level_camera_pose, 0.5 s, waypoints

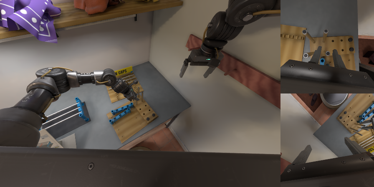R 265 335 345, 0 100 0, -100 0 2, 110. L -28 624 400, 47 87 16, 32 0 -95, 37. Base. Head 1 54. Camera 775, 0 82 57, 100 0 0
R566584336500600500400500502110 L493656350547587516532500405037 B500500500 E500500

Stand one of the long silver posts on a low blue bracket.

R566584336500600501400500502110 L493656350546587516533500406000
